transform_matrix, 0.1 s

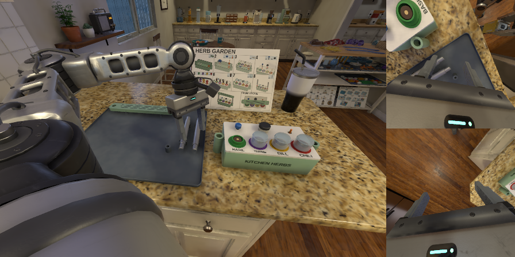R 380 -319 340, 0 0 -100, 0 100 0, 110. L 338 311 139, -2 -22 -97, -100 9 0, 63. Base. Head 46 40. Camera 99 61 438, 53 55 -64, 72 -69 0
right matrix: -1.000 0.000 0.002 0.380 0.000 1.000 0.002 -0.319 -0.002 0.002 -1.000 0.340; gripper: 0.110
left matrix: -0.086 -0.996 -0.023 0.338 -0.971 0.089 -0.223 0.311 0.224 0.003 -0.975 0.139; gripper: 0.063
base: 0.000 0.000 0.000
head: 0.804 0.698

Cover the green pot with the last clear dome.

right matrix: -1.000 0.000 0.002 0.380 0.000 1.000 0.001 -0.319 -0.002 0.001 -1.000 0.340
left matrix: -0.084 -0.996 -0.032 0.300 -0.971 0.090 -0.222 0.347 0.224 0.013 -0.975 0.131; gripper: 0.062
